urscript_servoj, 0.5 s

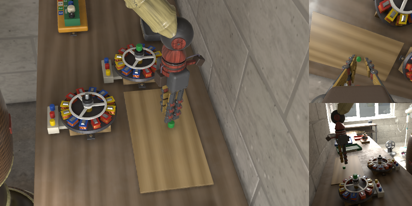R joints 10 31 31 78 1 40 154, 654 -111 71, -1 1 -100, -26 97 1, 28. Torso joints 255. Camera 356 -916 984, 21 66 -72, 96 -26 4
servoj([0.1814, 0.5418, 0.5494, 1.3553, 0.0130, 0.7007, 2.6918])
rq_move(201)
set_torso([0.255])

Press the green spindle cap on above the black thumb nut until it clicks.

servoj([0.1849, 0.5756, 0.5425, 1.3215, 0.0107, 0.6943, 2.6910])
